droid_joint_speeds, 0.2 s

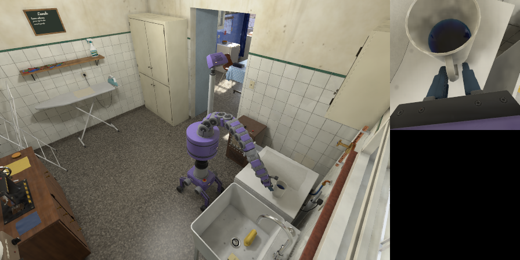R joints -20 26 23 11 33 13 103, 783 -37 917, 50 26 -82, 46 -89 -1, 31. Torso joints 190. Base. Camera 858 -1122 2241, -51 59 -63, 76 66 1

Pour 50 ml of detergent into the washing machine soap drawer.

[-0.01, 0.06, -0.04, -0.05, 0.13, 0.02, 0.03, 0.67, 0.000, 0.000, 0.000, 0.00]
